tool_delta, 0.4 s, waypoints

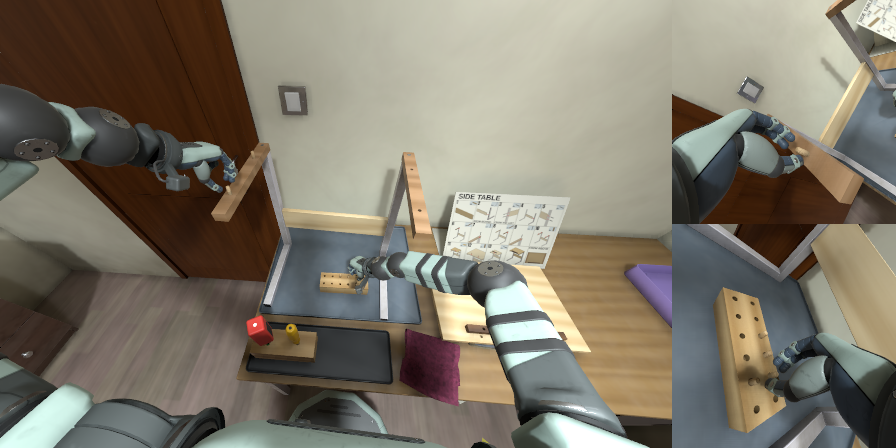R 77 754 419, 1 100 0, -54 0 84, 18, tips 13 24 104, 20 55 105, 6 54 105, -8 34 56. L -240 296 386, 4 98 18, -41 18 -90, 19, tips 12 -23 105, 20 -55 105, 5 -55 105, -8 -34 55. Base. Head 6 48. Camera 822, 0 74 67, 100 0 0

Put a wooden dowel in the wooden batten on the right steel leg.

R499500503500500500501t500500500i500500500m500500500r500500500 L499497482500500500499t500500500i500499499m500500500r500500500 B500500500
